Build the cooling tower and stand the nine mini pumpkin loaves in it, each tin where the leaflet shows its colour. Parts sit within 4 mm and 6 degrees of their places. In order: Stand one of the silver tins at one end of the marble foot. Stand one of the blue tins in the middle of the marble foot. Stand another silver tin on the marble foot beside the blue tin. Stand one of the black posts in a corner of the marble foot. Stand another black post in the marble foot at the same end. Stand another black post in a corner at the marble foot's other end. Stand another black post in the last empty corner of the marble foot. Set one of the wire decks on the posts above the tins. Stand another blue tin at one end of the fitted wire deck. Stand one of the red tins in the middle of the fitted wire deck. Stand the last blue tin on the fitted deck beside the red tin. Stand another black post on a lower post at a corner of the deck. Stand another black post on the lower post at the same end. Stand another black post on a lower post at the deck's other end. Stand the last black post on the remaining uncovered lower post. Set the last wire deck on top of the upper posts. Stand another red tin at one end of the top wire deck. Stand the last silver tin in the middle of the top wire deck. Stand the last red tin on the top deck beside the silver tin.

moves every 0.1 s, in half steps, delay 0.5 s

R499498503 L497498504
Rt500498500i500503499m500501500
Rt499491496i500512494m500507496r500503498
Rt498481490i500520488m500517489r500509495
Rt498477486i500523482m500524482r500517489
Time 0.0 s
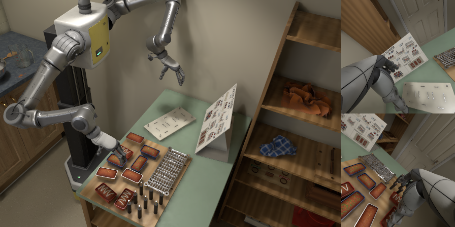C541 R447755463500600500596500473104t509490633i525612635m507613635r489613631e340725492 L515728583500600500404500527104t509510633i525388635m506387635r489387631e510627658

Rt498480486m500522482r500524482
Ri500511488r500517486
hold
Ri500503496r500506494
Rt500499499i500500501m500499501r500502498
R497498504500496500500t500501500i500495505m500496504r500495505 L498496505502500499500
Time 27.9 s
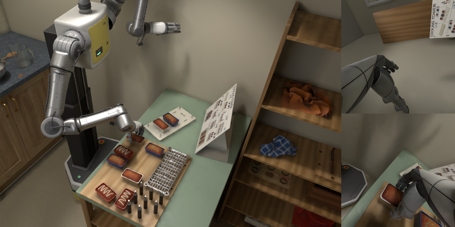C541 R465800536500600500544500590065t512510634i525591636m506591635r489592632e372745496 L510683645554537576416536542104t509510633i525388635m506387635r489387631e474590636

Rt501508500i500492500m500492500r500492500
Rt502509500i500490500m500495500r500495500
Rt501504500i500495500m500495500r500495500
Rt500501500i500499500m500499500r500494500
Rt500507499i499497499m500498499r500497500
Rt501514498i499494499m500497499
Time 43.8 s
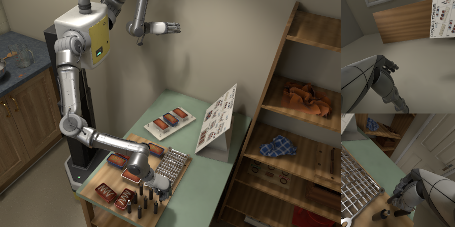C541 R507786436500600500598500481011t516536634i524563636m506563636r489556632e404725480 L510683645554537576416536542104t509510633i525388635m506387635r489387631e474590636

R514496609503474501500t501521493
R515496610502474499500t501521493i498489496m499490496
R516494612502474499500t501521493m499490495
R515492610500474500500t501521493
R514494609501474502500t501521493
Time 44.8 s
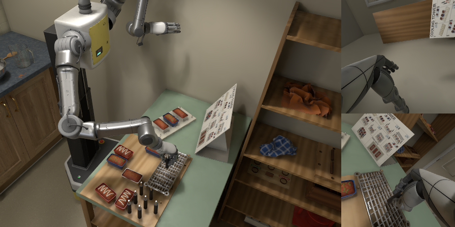C541 R514777481500600499599500517011t516536634i525562635m506563636r489556632e401728481 L510683645554537576416536542104t509510633i525388635m506387635r489387631e473590636

R514494609502474499500t500514495i499492497m500492496
R515494610503476501500t500514495
R515492610501476502500t500516495
R514494609500474500500t500516495
R514494609500474500500t501518494i498492497m500491496e553512542
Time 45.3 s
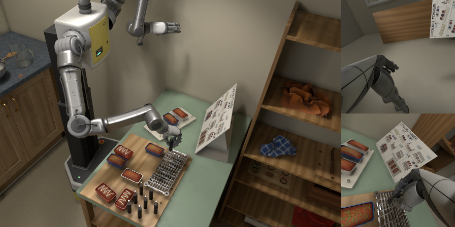C541 R519776512500600500591500542011t516536634i525562635m506563636r489556632e411733487 L510683645554537576416536542104t509510633i525388635m506387635r489387631e473590636

R516492608502476499500t500516495i499493497
R514494609502476499500t500515496i499493498
R515494610500474500500t500516495
R517492609500474500500t500516495
R515492610500476500500t501519494i498492497m499491496
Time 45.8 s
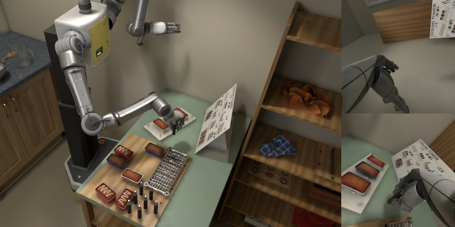C541 R523775539500600500580500560011t516536634i525562635m507563635r489556632e421735493 L510683645554537576416536542104t509510633i525388635m506387635r489387631e473590636

R514494609502476499500t501521493i498491496m499490495
R514494609502474499500t501522493i498490496
R514494609500474500500t501521493
R513494607500476500500t501521493
R512494605502476499500t501521493m499489495
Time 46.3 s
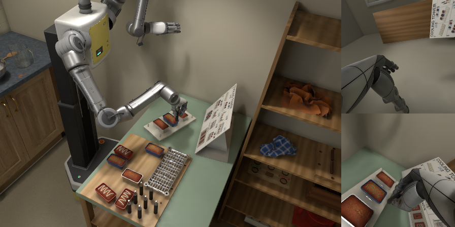C541 R528774568499600500563500577011t516535634i525562635m507563635r489556632e436736505 L510683645554537576416536542104t509510633i525388635m506387635r489387631e473590636

R514496600501478497500t501521493
R510512584501480497500t501521493
R507526562500486500500t501521493
R503532535500492500500t501521493
R501528513t501521493
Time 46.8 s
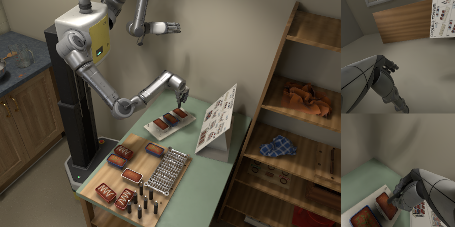C541 R532773597499600500543500590011t516536634i525562635m507563635r489556632e452733522 L510683645554537576416536542104t509510633i525388635m506387635r489387631e473590636

R497520504t500517494i498492497m500490495
R497510499502500499500t500514496i499493498
Rt500514496m500491496
Rt500515496
Rt500515496
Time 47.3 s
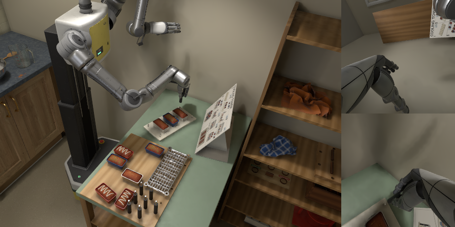C541 R535780614499600500530501595010t516536634i525562635m506563635r489556632e460731537 L510683645554537576416536542104t509510633i525388635m506387635r489387631e473590636

Rt500515495
Rt500515495
Rt500515495i498494498
R496498497t500515495
Rt500515495
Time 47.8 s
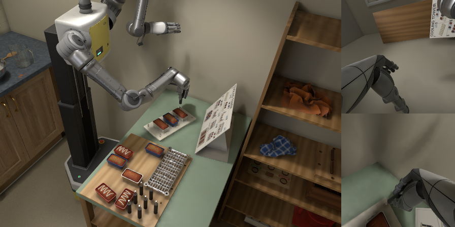C541 R535781614499600500530500595011t516535635i525562635m507563635r489556632e460732538 L510683645554537576416536542104t509510633i525388635m506387635r489387631e473590636

Rt500515495
R497498499t500515495m499491495
Rt500515495
Rt500515496
R496504502t500515496
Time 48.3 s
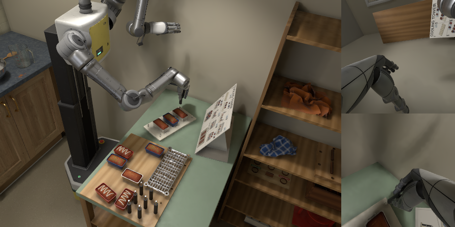C541 R535781614500600500530500595011t516535634i524562636m507563635r489556632e460732537 L510683645554537576416536542104t509510633i525388635m506387635r489387631e473590636

R497516504499500498500t500515496
R497524504t500515496
R497530504t500515495
R496530502t500515495
R498528501t500515495
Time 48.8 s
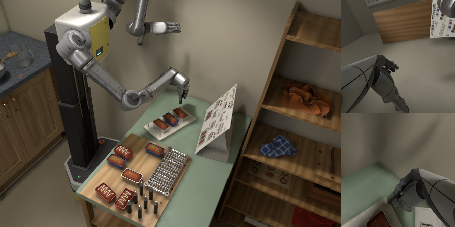C541 R535782614500600500530500595011t516535634i524562636m506563635r489556632e460732537 L510683645554537576416536542104t509510633i525388635m506387635r489387631e473590636

R498524501t500515496
R496520500t500515496
R497514499t500515496
Rt500515495
Rt500515495
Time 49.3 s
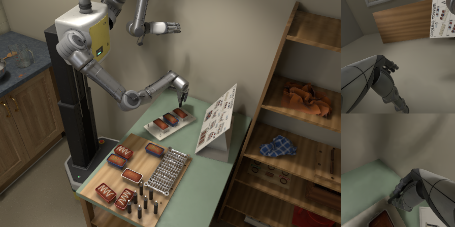C541 R535789614500600500530500595011t516535634i524562636m506563635r489556632e458734539 L510683645554537576416536542104t509510633i525388635m506387635r489387631e473590636

Rt500515495
Rt500515496
Rt500508498i500496499m500495498
Rt500501500i500499500m500499500
Rt500499500i500501500m500501500r500501500
hold
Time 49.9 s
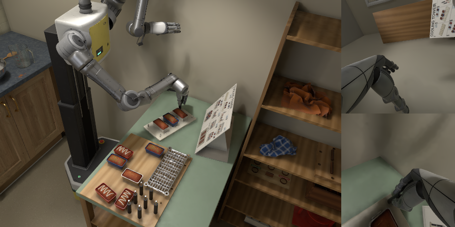C541 R535793614500600500530500595011t516536634i524562636m506563635r489556632e458735541 L510683645554537576416536542104t509510633i525388635m506387635r489387631e473590636

Ri500501500m500501500r500502500
Rt500500499i500502500m500501500r500502500
Rt499496499i499505499m500505499r500505500
Rt499492499i500509499m500509499r500511500
Rt499494500i500508500m500508500r500510499
Rt500498500r500509500
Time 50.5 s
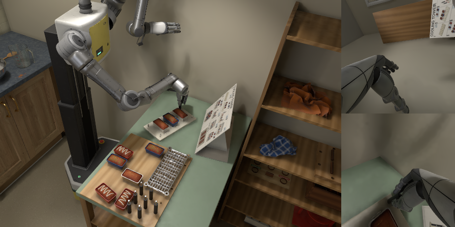C541 R535793614500600500530500595015t516533635i525564636m506564635r489557632e458735541 L510683645554537576416536542104t509510633i525388635m506387635r489387631e473590636

Rr500507500
hold
R497492499
R498480501
R498460501
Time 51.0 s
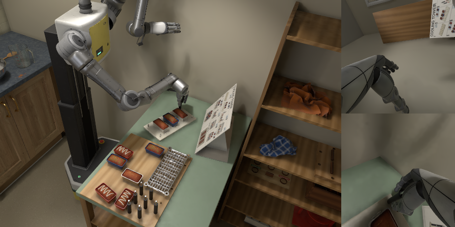C541 R535793614500600500530500595031t515527634i524573635m506574635r489569631e458735541 L510683645554537576416536542104t509510633i525388635m506387635r489387631e473590636

R497434499
R496416497
R495414491500502500500
R490430474498506501500t500499500i500501500m500501500r500501500
R484458447499512503500
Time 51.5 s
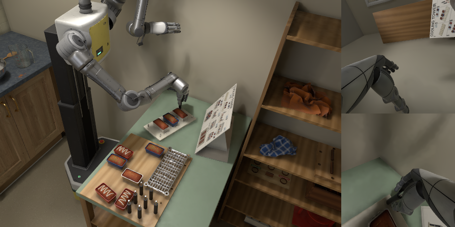C541 R535790614500600500530500595030t515528634i524573635m506574635r489574631e458735540 L510683645554537576416536542104t509510633i525388635m506387635r489387631e473590636

R480484422501518502500
R477498405500524500500
R474502395500526500500
R472504395500524500500
R472506395500524500500
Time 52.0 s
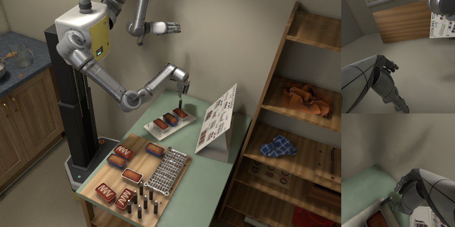C541 R533770608500600499535500594031t515527634i524574635m506575635r489575631e459730530 L510683645554537576416536542104t509510633i525388635m506387635r489387631e473590636

R474506395499526503500e438514445
R474504395499526503500
R475504397498526501500
R474504398498526501500
R473504396500526500500
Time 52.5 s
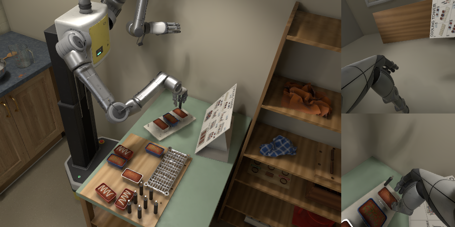C541 R527771584501600500553499585032t515527634i524574635m506575635r489575631e446735515 L510683645554537576416536542104t509510633i525388635m506387635r489387631e473590636

R474504395500524500500
R475504397498524501500
R474506398498526501500
R475504400498526501500
R474504398498526501500
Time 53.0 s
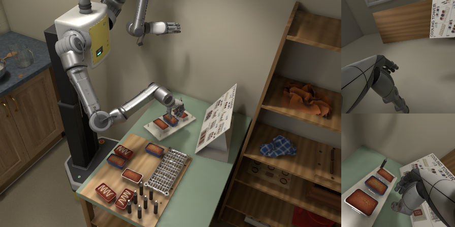C541 R520772552500600500574500567032t515527634i524574635m506575635r489575631e424737497 L510683645554537576416536542104t509510633i525388635m506387635r489387631e473590636

R475504397500526500500
R474504395499526498500e453492480
R474502398497524499500e456492483
R474502398498524501500
R475502397498526501500
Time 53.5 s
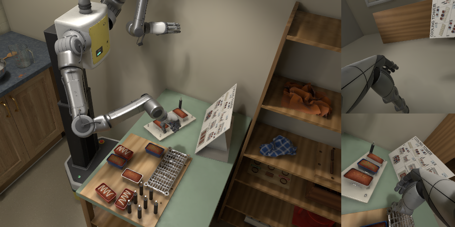C541 R514773526500600500587500549032t515527634i524574635m506575635r489575631e411735489 L510683645554537576416536542104t509510633i525388635m506387635r489387631e473590636

R475504397498526501500
R474504398498526501500
R474502398499526498500
R474502398499526498500
R474504398498526501500
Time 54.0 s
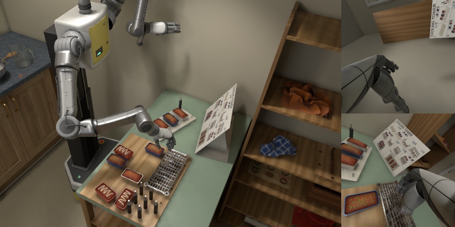C541 R507775497500600500596500527032t515527634i524574635m506575635r489575631e397731483 L510683645554537576416536542104t509510633i525388635m506387635r489387631e473590637

R475502397498526501500
R476502403498524501500
R479502416497520499500
R482500434497516499500
R488500457498512501500
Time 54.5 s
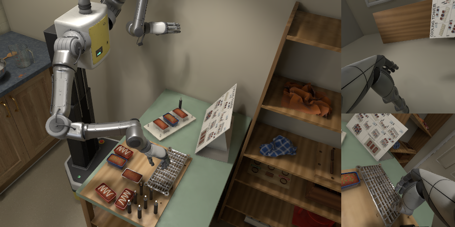C541 R500777468500600501600500503032t515527634i524574635m506575635r489575631e389727479 L510683645554537576416536542104t509510633i525388635m506387635r489387631e473590637

R493498474498508501500
R495496487
R497496495499502498500
hold
hold
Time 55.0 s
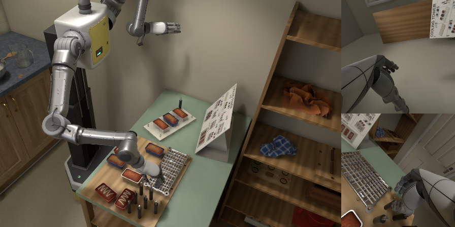C541 R495778445500600500599500484032t515527634i524574635m506575635r489575631e387724477 L510683644554537576416535542104t509510633i525388635m506387635r489387631e473590637

hold
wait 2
R498496505
R499496507
hold
R497498504
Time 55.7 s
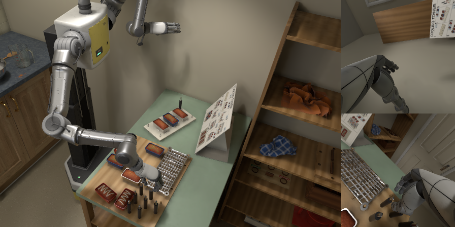C541 R494778442500600500598500481032t515527634i524574635m506575635r489575631e387724476 L510683645554537576416536542104t509510633i525388635m506387635r489387631e473590637

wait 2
R499506503
R499518503
R497534504
R497548504
R498554501
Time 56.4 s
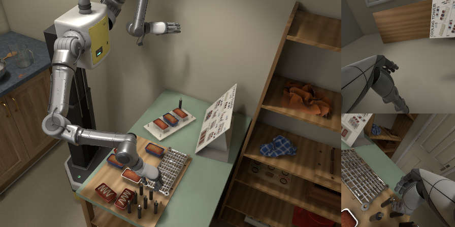C541 R494778442500600500598500481032t515527634i524574635m506575635r489575631e387724476 L510683645554537576416536542104t509510633i525388635m506387635r489387631e473590637

R499550503
R499536503
R499522503
R497510504
R497500504
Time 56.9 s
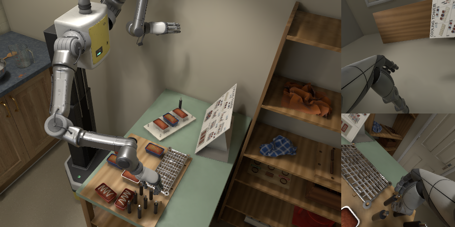C541 R494787442500600500598500481032t515527634i524574635m506575635r489575631e388727479 L510683645554537576416536542104t509510633i525388635m506387635r489387631e473590637

hold
Rt500501500i500498500m500499500r500499500
Rt501504500i500495500m500495500r500495500
Ri500495500
Rt501503500i500495500m500495500r500495500
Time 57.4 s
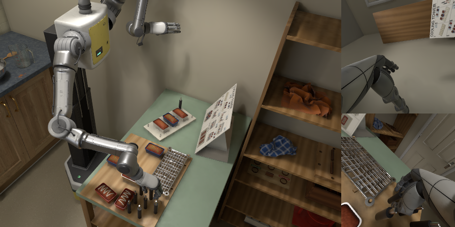C541 R494795442500600500598500481032t515527634i524574635m506575635r489575631e390730481 L510683645554537576416536542104t509510633i525388635m506387635r489387631e473590637

Rt500503500i500495500m500495500r500495500
Ri500495500m500495500r500495500
Rt500503501i500494500m500495500r500495500
Rt500503501i500494500m500495500r500495500
Rt501504500i500494500m500495500r500495500
Ri500498499m500499500r500494500
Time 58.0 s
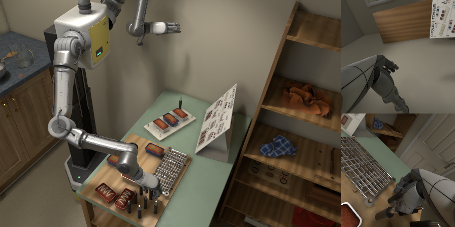C541 R494795442500600500598500481023t515531634i524569636m506570635r489570631e390730481 L510683645554537576416536542104t509510633i525388635m506387635r489387631e473590637

Rt501513496i499495497m500498498
Rt502521493i498491496m500496497
Rt502522492i498488495m500494497
Rt502520493i498487495m500492497r500499500
Rt501519493
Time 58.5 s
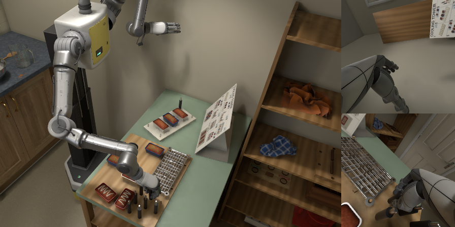C541 R495795442500600500598500481014t516533635i525562636m506563636r489562631e390730481 L510683645554537576416536542104t509510633i525388635m506387635r489387631e473590637

Rt501519493
Rt501519493
Rt501519493
R499486503t501519493
R499474503t501519493
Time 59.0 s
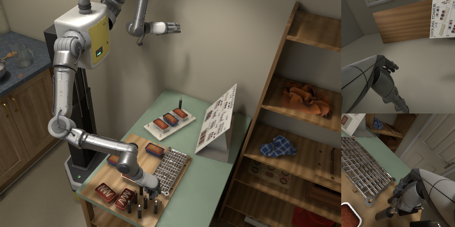C541 R494795442500600500598500481011t516537634i525562635m507564635r489557631e390730481 L510683644554537576416535542104t509510633i525388635m506387635r489387631e473590637

R496464502t501519493
R497456504t501519493
R499446507t501519493m499491496
R502440512t501519493
R511454533500494500500t501519493
R519474556500488500500t501519493
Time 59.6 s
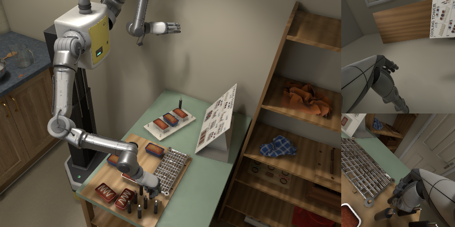C541 R495792442500600500598500481011t516537634i525562635m507564636r489557631e390729481 L510683644554537576416535542104t509510633i525388635m506387635r489387631e473590637

R529488578500482500500t501519493
R536496594500478500500t501519493
R538498602500478500500t501519493
R536500603501476502500t501519493
R538498602500476500500t501519493
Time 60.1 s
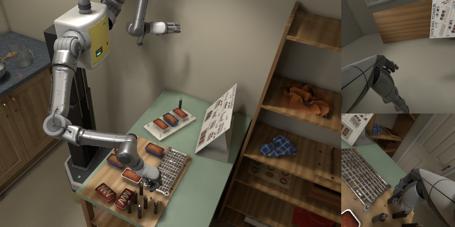C541 R496780445500600500599500483010t516537634i525562635m506564635r489557631e387725478 L510683644554537576416536542104t509510633i525388635m506387635r489387631e473590637

R539498604502478499500t501519493
R538498602502478499500t501519494
R538498602500476500500t501519494
R539500604500476500500t501519493
R538500602500478500500t501519493
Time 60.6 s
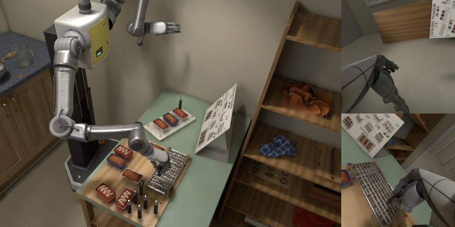C541 R505779469500600499600500502010t516537634i525562635m506564635r489557631e393729480 L510683645554537576416535542104t509510633i525388635m506387635r489387631e473590637

R538498602502478499500t501519493
R536498603502476499500t501519493e558516534
R535498602500476500500t501519493
R537498601500478500500t501519493
R538498602500478500500t501519493
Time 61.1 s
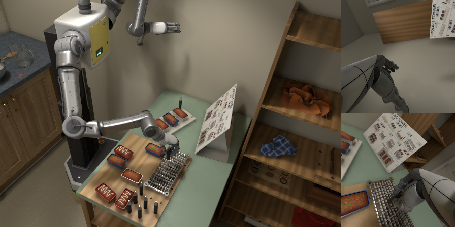C541 R517780500500600499597501526010t516536634i525561635m506564635r489557631e408734487 L510683645554537576416536542104t509510633i525388635m506387635r489387631e473590637

R538500602502478499500t500519494
R539498604502478499500t500519494
R538498602500478500500t500519493
R537498601500476500500t500519493
R538498602501476497500t500519493
